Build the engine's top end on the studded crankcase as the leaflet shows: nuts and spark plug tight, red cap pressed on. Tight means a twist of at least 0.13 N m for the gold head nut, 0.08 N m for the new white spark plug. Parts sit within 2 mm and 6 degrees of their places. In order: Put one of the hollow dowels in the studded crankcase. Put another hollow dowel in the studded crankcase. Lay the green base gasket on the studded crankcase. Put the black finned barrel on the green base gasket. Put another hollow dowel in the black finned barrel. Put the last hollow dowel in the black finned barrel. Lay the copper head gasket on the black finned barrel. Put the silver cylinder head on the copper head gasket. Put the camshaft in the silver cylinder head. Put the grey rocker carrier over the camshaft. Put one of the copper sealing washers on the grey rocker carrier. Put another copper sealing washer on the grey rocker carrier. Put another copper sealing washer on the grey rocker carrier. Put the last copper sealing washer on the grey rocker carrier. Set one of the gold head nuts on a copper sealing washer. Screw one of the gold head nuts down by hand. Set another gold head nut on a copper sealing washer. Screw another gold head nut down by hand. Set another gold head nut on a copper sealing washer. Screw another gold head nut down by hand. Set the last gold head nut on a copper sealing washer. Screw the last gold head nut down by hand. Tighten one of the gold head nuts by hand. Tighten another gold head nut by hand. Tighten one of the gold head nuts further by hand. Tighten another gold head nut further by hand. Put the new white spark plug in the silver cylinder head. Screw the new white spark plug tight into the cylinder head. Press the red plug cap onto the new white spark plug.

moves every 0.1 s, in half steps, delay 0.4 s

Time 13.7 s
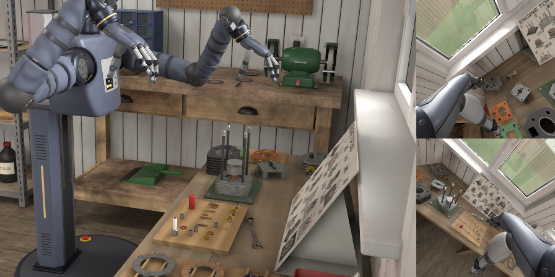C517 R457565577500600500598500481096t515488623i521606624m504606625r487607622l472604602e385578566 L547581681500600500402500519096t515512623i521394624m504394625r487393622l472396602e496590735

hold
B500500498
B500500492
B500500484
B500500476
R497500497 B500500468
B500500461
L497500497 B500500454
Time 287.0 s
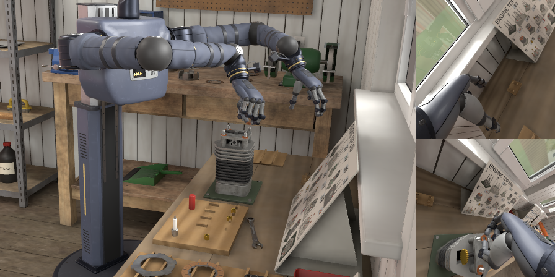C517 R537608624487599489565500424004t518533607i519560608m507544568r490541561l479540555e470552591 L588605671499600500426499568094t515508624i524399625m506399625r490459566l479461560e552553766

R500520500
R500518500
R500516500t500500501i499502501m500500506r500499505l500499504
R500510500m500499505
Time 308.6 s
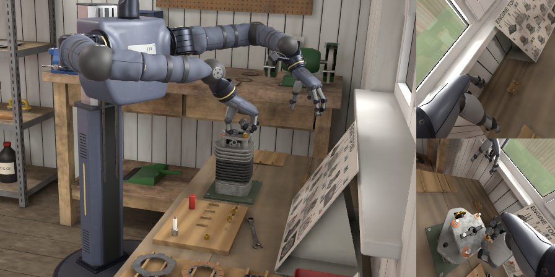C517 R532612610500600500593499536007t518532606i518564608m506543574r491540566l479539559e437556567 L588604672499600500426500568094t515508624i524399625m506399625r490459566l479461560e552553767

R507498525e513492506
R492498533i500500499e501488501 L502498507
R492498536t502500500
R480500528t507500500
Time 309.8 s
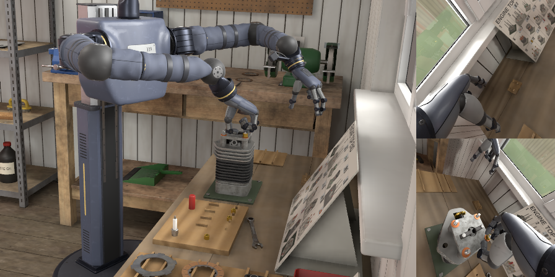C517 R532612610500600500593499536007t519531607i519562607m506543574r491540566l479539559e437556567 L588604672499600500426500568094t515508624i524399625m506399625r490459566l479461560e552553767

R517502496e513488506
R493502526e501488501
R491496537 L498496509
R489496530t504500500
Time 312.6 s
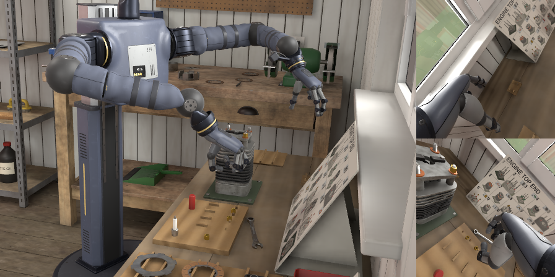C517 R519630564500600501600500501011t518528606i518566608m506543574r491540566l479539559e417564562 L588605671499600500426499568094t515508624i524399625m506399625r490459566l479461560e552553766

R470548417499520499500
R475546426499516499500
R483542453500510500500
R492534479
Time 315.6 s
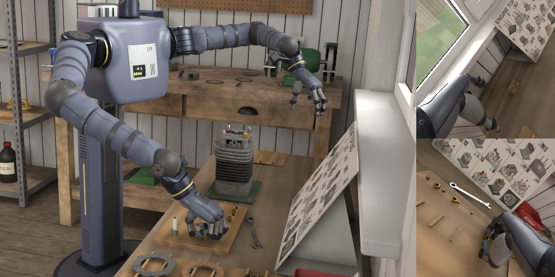C517 R508658534500600500598500481004t517533606i518559608m506543574r491540566l479539559e416579564 L588605671499600500426499568094t515508624i524399625m506399625r490459566l479461560e552553766

Rm500500497l501500498
Rm500500497r500500497l500500498
Rm500500497r500500497l500500498
Rm500500497l500500498
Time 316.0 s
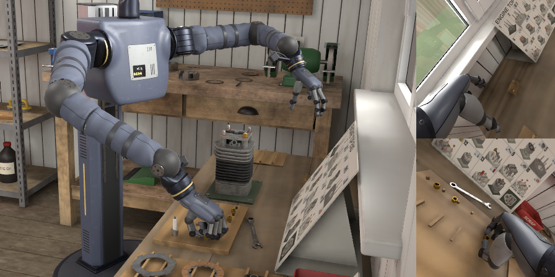C517 R508658534500600500598500481002t518534605i519558608m506543570r490540563l479539557e416579564 L588605671499600500426499568094t515508624i524399625m506399625r490459566l479461560e552553766

R500498500i501495498m500500497r500501497l500501498
R500486500
R500470500m500501498l500501498
R500446506500498500500
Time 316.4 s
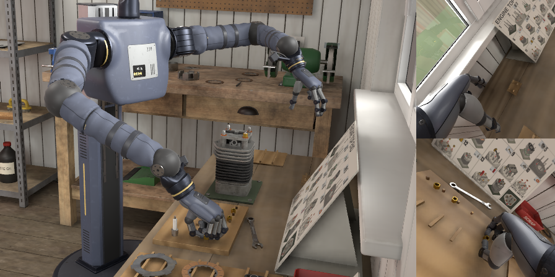C517 R508658534500600500598500481002t518534606i519558608m506543566r490540559l479539554e416579564 L588605671499600500426499568094t515508624i524399625m506399625r490459566l479461560e552553766

R502430515r499501499l500501499e481458491
R508428542500494500500e484452491
R512434573500488500500
R513440587500484500500m500501499r500502499
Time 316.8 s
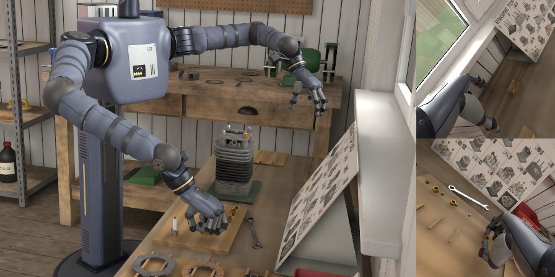C517 R508651534500600500598500481002t518534606i519558608m506544564r490541557l478541552e414575563 L588605671499600500426499568094t515508624i524399625m506399625r490459566l479461560e552553766

R513444590500484500500
R515444591501484501500
R515444591501484501500
R516444593500484500500e513470498
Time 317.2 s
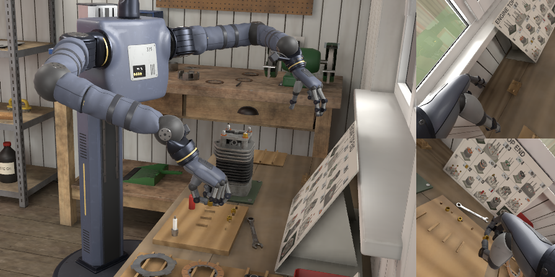C517 R510636548500600500599500489002t518534606i519558608m506545563r490542556l478541551e410566561 L588605671499600500426499568094t515508624i524399625m506399625r490459566l479461560e552553766

R516444593500484500500e520466502
R515446591501486501500
R515446591501486501500
R515444591501484501500
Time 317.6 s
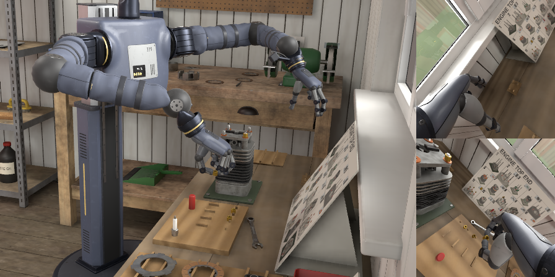C517 R514624568500600499600500501003t518534606i519558608m506545563r490543556l478541551e411560561 L588605671499600500426499568094t515508624i524399625m506399625r490459566l479461560e552553766

R515444591501484501500
R515450594501484499500
R516460598501484499500e546472512
R517474601500482500500e558474517
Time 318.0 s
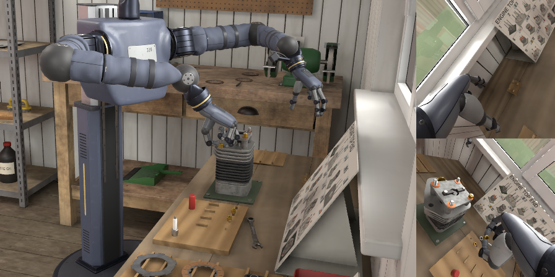C517 R517611589500600499599501513003t518534606i519558608m506545563r490543556l478541551e417554562 L588605671499600500426499568094t515508624i524399625m506399625r490459566l479461560e552553766

R515486603501482501500e559484518
R515504597501484501500e562498521
R514520583500486500500e553502518
R508532551
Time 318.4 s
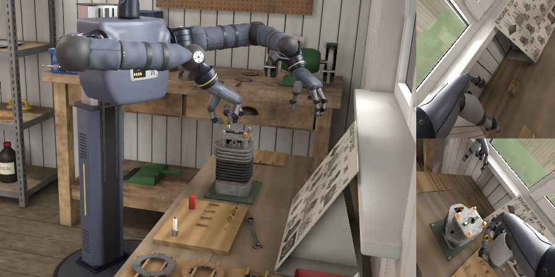C517 R520602611500600499597500525003t518534606i519558608m506545563r490543556l478541551e428549564 L588605671499600500426499568094t515508624i524399625m506399625r490459566l479461560e552553766

R502534518501496499500
R499522504
hold
hold
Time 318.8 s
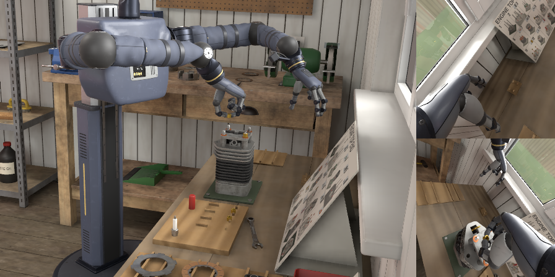C517 R523606628499600499594501534003t518534606i519558608m506545563r490543556l478541551e439549569 L589605671499600500426499568094t515508624i524399625m506399625r490459566l479461560e552553766

R500500500
hold
R500504497503502500500
R500508497504502501500
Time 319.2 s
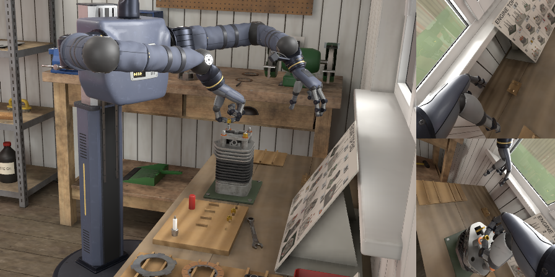C517 R523609629500600500593500535003t518534606i519558608m506545563r490543556l478541551e439551568 L588605671499600500426499568094t515508624i524399625m506399625r490459566l479461560e552553766

R501512499
R500512500
R500512500
R500512500
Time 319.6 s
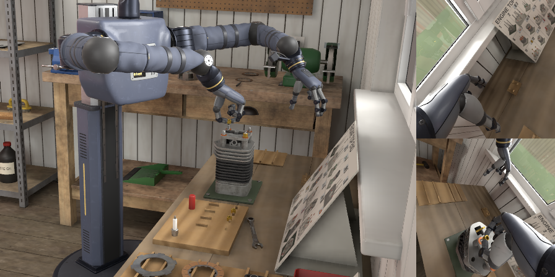C517 R523610628500600502594500535003t518534606i519558608m506545563r490543556l478541551e439552568 L588605671499600500426499568094t515508624i524399625m506399625r490459566l479461560e552553766

hold
Rt500502500i501495497
R500502500
hold
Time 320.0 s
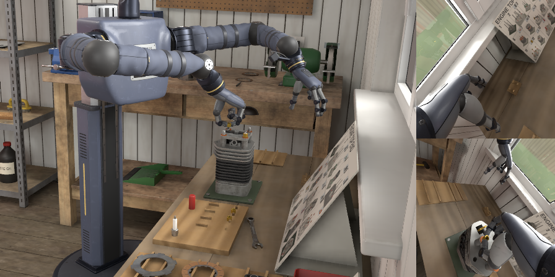C517 R523612628500600502594500535003t518534606i519558608m506545563r490543556l478541551e439553568 L588605671499600500426499568094t515508624i524399625m506399625r490459566l479461560e552553766

Rt500503499i500496498
Rt500501499i500499499
Rt500499500i500501500
Rt500497500i500502500
Rt500496500i500503500
hold
Rt500501500i500503500m500499503r500499502l500499502
Ri499502500m500499506r500500504l500499504
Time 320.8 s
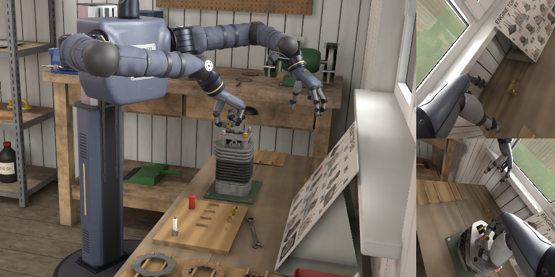C517 R523613628499600502594500535005t518532606i519559608m506545563r490543556l478541551e439554568 L588605671499600500426499568094t515508624i524399625m506399625r490459566l479461560e552553766

Rr500499504l500499503
Rm500500506l501498503
Rm500500505r500497504l501498503
Rm500499505r500498504
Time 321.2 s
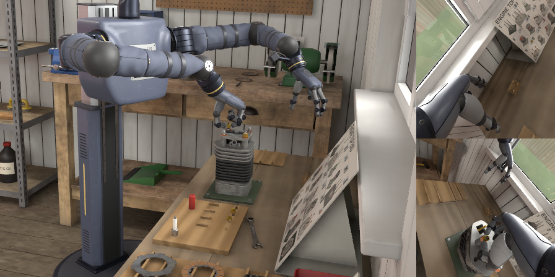C517 R523613628499600502594500535008t518531606i519562608m506544565r490542558l478541553e439554568 L588605671499600500426499568094t515508624i524399625m506399625r490459566l479461560e552553766

R496500507499500499500m500500502
R492500512496500499500m500500501r500500502l500500501
R481500510r500500502l500500501
R476500503m500500501
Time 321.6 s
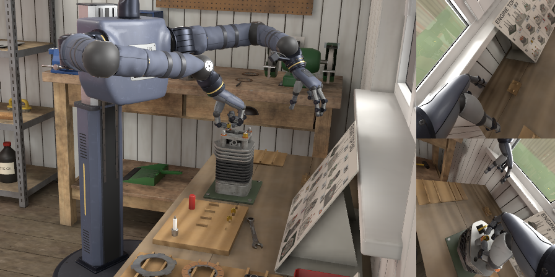C517 R523613628499600502594500535007t518531606i518563608m506544572r490540563l479538557e439554568 L588605671499600500426499568094t515508624i524399625m506399625r490459566l479461560e552553766

R490500491l501501501
R509500478
R513500471t499500500
R512500465l500500501
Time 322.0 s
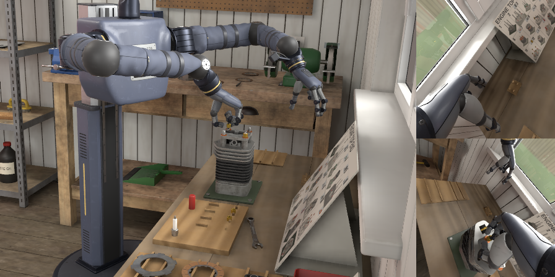C517 R520613630500600500594500535007t518532606i518563608m506544573r490540565l478538558e438553568 L589605671499600500426499568094t515508624i524399625m506399625r490459566l479461560e552553766

R525500482i499497499
R537500507i500497499e535496515
R522500523
R497498527i500499500
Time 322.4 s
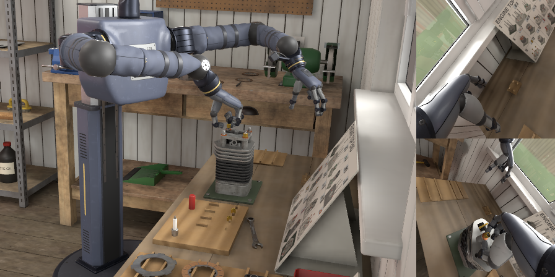C517 R522613626500600500594500535008t517532606i518565608m506544574r490540566l479539559e437554567 L589605671499600500426499568094t515508624i524399625m506399625r490459566l479461560e552553766

R489498530
R490498532t505502499
R474500523
R462498506t507503498 L503500508
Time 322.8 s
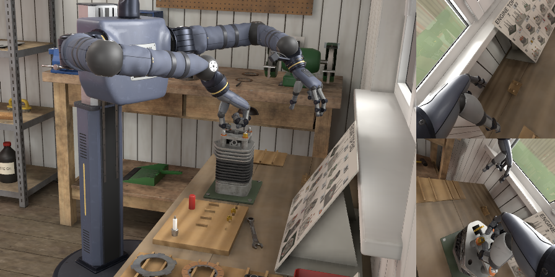C517 R526613628500600500594501535008t514530607i518562608m506544574r490540566l479539560e441553569 L589605671499600500426499568094t515508624i524399625m506399625r490459566l479461560e552553766

R479500484t502501499
R503500473t499500500 L497498497
R507500468 L497500494
R508502464i500498499
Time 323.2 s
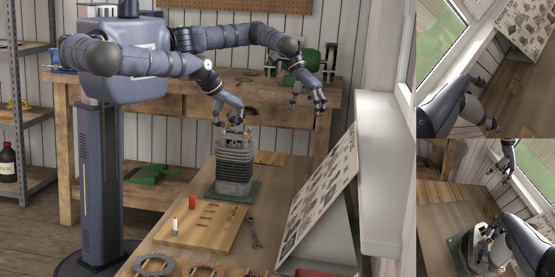C517 R521613631500600500594500535007t518532606i518563608m506544574r490540566l479539560e439553568 L589605671499600500426499568094t515508624i524399625m506399625r490459566l479461560e552553766

R523502483i500496498 L500500497
R537500507e536496517
R522498523i500499500e532494515
R499500528e513496506
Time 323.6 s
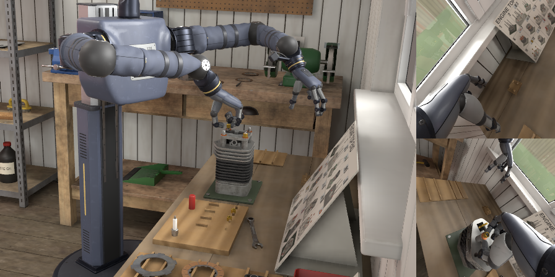C517 R522613625500600500594500535008t518532606i517565609m506544574r490540566l479539560e437553567 L589605671499600500426499568094t515508624i524399625m506399625r490459566l479461560e552553767

R489500530
R488500535t505501500
R470500524
R455500514t511500500 L500500508
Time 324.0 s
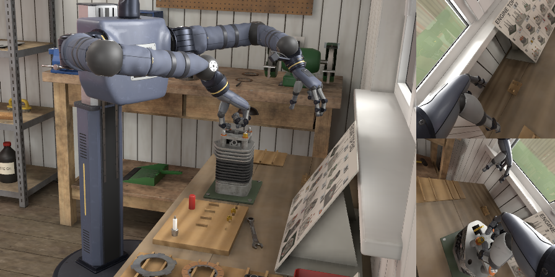C517 R526613627500600500594500534007t513531606i518562608m506544574r490540566l479539560e441553569 L589605671499600500426499568094t515508624i524399625m506399625r490459566l479461560e552553766

R477498493t508501499
R503498476t501500500
R510502466t498500500 L500500494
R511502461
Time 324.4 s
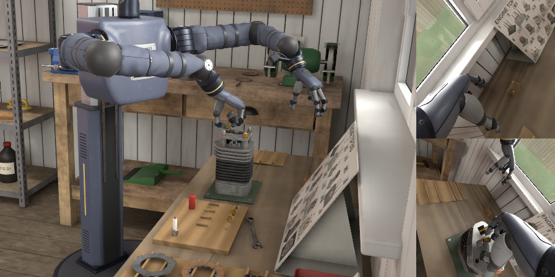C517 R521613631500600500594500535007t518531607i518562608m506544574r490540566l479539560e439553568 L589605671499600500426499568094t515508624i524399625m506399625r490459566l479461560e552553766

R528502469i499499500 L500500494
R538502499i500497499 L498500493
R521500522e526492513
R497498530
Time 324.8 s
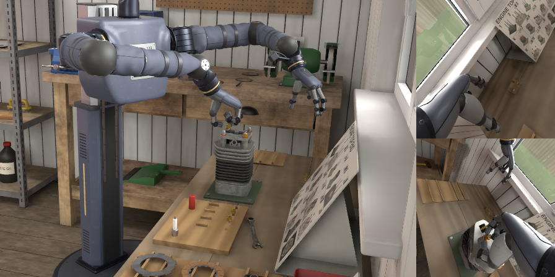C517 R522612626500600499594500535008t518531606i518565609m506544574r490540566l479539560e437553567 L589605672499600500426500568094t515508624i524399625m506399625r490459566l479461560e552553767

R490498532
R488498535
R470498524
R455500511t509502499 L500500508
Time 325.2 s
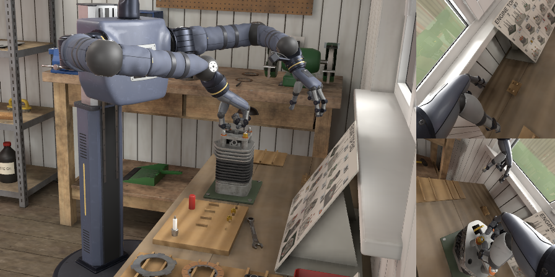C517 R526613627500600499594500534008t513531606i518563608m506544574r490540566l479539560e441552569 L589605671499600500426499568094t515508624i524399625m506399625r490459566l479461560e552554766

R478500488t505502499
R503500476t501501500
R510500468 L500500494
R511500461t499500500
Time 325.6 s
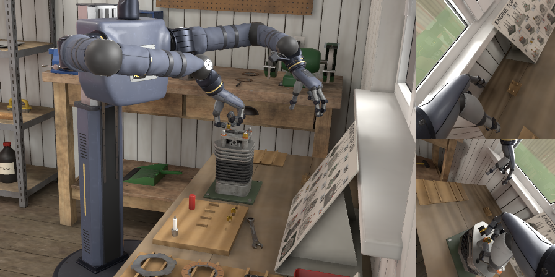C517 R521613631500600500594500535007t517531606i518563608m506544574r490540566l479539560e439552568 L588605671499600500426499568094t515508624i524399625m506399625r490459566l479461560e552553766

R526502475 L500500494
R537502504
R521498522
R497498527
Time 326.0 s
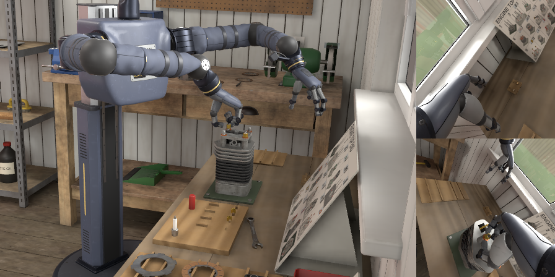C517 R522613626500600500594500535008t518532606i517565609m506544574r490540566l479539560e437553567 L589605672499600500426499568094t515508624i524399625m506399625r490459566l479461560e552554767

R490498532t501500500e509490505 L500500503
R489500536t505500500
R472500526
R454500512t511500500 L500498508
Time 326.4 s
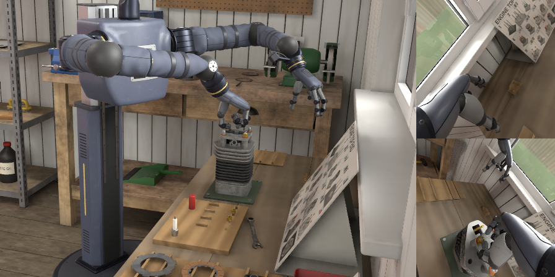C517 R526613627500600500594500534007t513531606i518563608m506544574r490540566l479539560e441553569 L589605671499600500426499568094t515508624i524399625m506399625r490459566l479461560e552553766

R473498494t509501499
R503498476t501500500
R511502467t498500500 L500500494
R511502461
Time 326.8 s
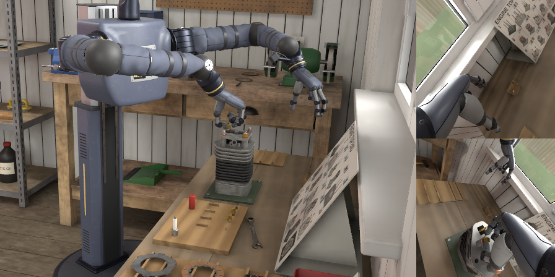C517 R521613630500600500594500535007t517531607i518563608m506544574r490540566l479539560e439552568 L589605671499600500426499568094t515508624i524399625m506399625r490459566l479461560e552554766

R523502478 L500500494
R537500507
R521500524
R499500528e512492505 L502502504
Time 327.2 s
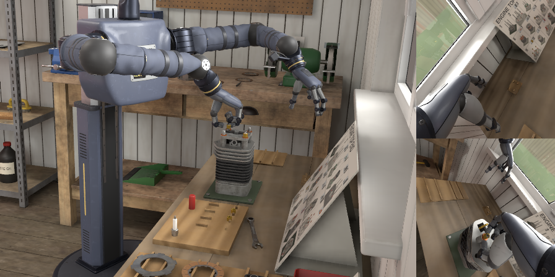C517 R522613625500600500594500535008t518531606i517564609m506544574r490540566l479539560e437553567 L589605672499600500426499568094t515508624i524399625m506399625r490459566l479461560e552554767

R490498532
R488500535t505500500
R469500526
R454500512t511500500 L500498508
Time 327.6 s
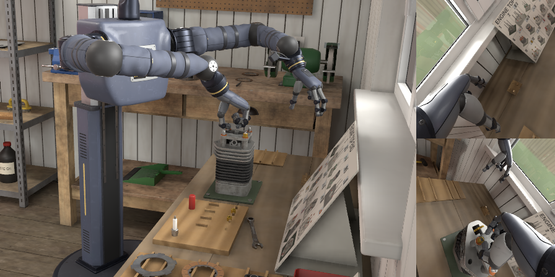C517 R526613627500600500594500534007t513531606i518563608m506544574r490540566l479539560e441552569 L589605671499600500426499568094t515508624i524399625m506399625r490459566l479461560e552553766

R477498493t508501499
R503498476t501500500
R508502467t498500500
R511502461 L501502496
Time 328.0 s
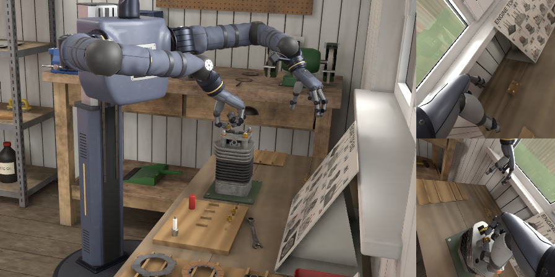C517 R521613630500600500594500535007t518531607i518563608m506544574r490540566l479539560e439552568 L589605671499600500426499568094t515508624i524399625m506399625r490459566l479461560e552553766

R526502475
R537500504 L497500494
R521500522e526492513
R497500527 L503500506
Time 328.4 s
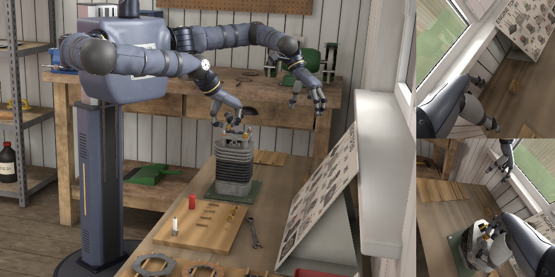C517 R522613626500600500594500535008t518531606i517565609m506544574r490540566l479539560e437553567 L589605672499600500426499568094t515508624i524399625m506399625r490459566l479461560e552553767

R490498518
Rt504500500
Rt506500500
Rt506500500
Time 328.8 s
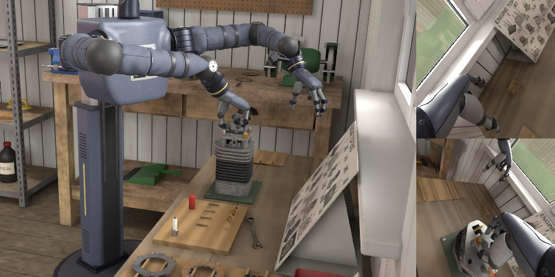C517 R526613627500600499594500534007t514531606i518563608m506544574r490540566l479539560e441552569 L589605671499600500426499568094t515508624i524399625m506399625r490459566l479461560e552553766

R499500510t507501499
hold
R502500518t505503498
R501500528
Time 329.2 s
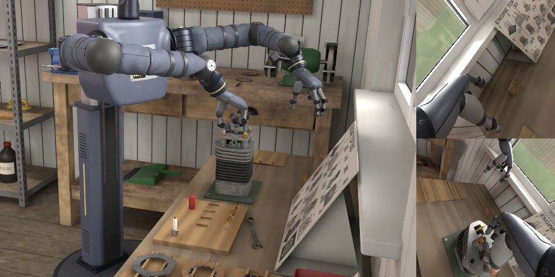C517 R525613628500600500594500535008t515530607i518563608m506544574r490540566l479539560e441552569 L588604671499600500426499568094t515508624i524399625m506399625r490459566l479461560e552553766

R484498521
R463500496t500504498
R471500479t497500500
R497500473t496499501
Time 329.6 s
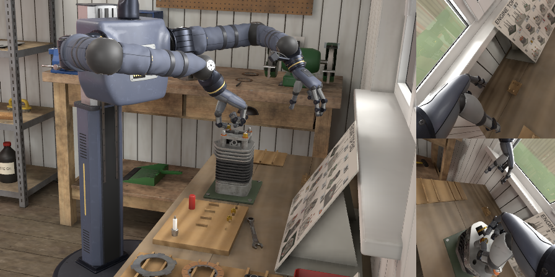C517 R525613631500600500594500535009t521530607i518563608m506544574r490540566l479539560e442552570 L588604671499600500426499568094t515508624i524399625m506399625r490459566l479461560e552553766

R510500471 L499500499
R512502463
R525502466
R538502494 L498500490
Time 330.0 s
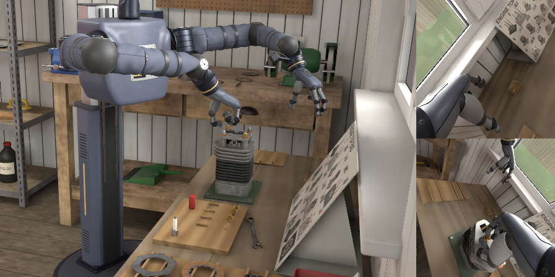C517 R520613629500600501594500535007t519532606i518563608m506544574r490540566l479539560e438552568 L588604671499600500426499568094t515508624i524399625m506399625r490459566l479461560e552553767

R525498517
R500498530 L502500507
R490498532e507488504
R490500534e515490508 L497498500
